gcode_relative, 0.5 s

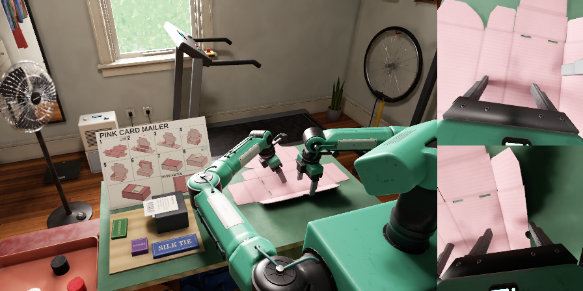R 565 -122 52, 3 0 -100, -100 -1 -3, 82. L 705 -75 18, 0 -44 -90, -100 0 0, 96. Base. Camera -248 456 844, 81 -23 -54, -28 -96 -2

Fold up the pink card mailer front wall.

T1 G91 G1 X39.3 Y-36.1 Z19.6 A11.0 B-0.2 C0.4 S79.6
T2 G91 G1 X0.6 Y0.3 Z-0.4 A0.0 B0.0 C0.0 S96.0
